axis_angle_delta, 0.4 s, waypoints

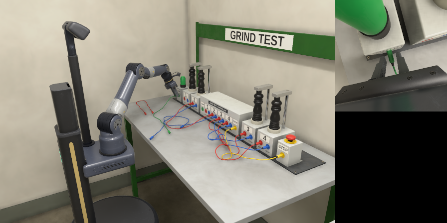R 657 346 914, 41 0 -91, 0 -100 0, 28. Base. Camera -246 -1477 1581, 38 85 -37, 90 -43 -5

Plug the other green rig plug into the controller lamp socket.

position: -4.6 -4.1 3.8; rotation: -0.03 -0.05 -1.00 10.3
base: 0.0 0.0 0.0
